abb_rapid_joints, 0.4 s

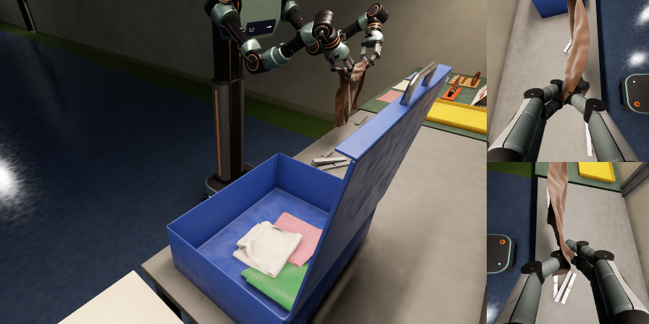R joints 47 3 79 40 -106 12, 654 -117 1154, 22 59 -78, 96 0 27, 0, tips 0 0 143, 12 3 147, -12 3 148. L joints 47 -1 79 37 -106 12, 655 91 1154, 22 -59 -78, -96 0 -28, 0, tips 0 -10 140, 12 2 144, -12 4 143. Torso joints 824. Base. Camera 1109 -1222 1458, -56 63 -54, 74 67 0
T_ROB_R: MoveAbsJ [47.0,2.5,79.1,40.2,-106.2,11.8], vmax, fine, tool0;
T_ROB_R: g_MoveTo 0.0;
T_ROB_R: Set_thumb [0.0,-0.4,143.5];
T_ROB_R: Set_index [11.5,3.4,146.9];
T_ROB_R: Set_middle [-11.5,2.9,147.6];
T_ROB_L: MoveAbsJ [47.2,-1.2,78.8,36.5,-105.7,12.1], vmax, fine, tool0;
T_ROB_L: g_MoveTo 0.0;
T_ROB_L: Set_thumb [0.0,-10.3,140.0];
T_ROB_L: Set_index [11.5,2.5,143.9];
T_ROB_L: Set_middle [-11.5,4.3,142.9];
Set_torso [823.6];
Set_base [0.0,0.0,0.0];

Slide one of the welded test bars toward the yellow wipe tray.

T_ROB_R: MoveAbsJ [47.1,2.5,79.1,40.2,-106.3,11.8], vmax, fine, tool0;
T_ROB_R: Set_thumb [0.0,26.0,124.9];
T_ROB_R: Set_index [11.5,-20.0,132.4];
T_ROB_R: Set_middle [-11.5,-24.3,131.4];
T_ROB_L: Set_thumb [0.0,-26.3,126.6];
T_ROB_L: Set_index [11.5,19.1,133.1];
T_ROB_L: Set_middle [-11.5,20.1,132.4];
Set_base [0.1,-0.1,0.0];
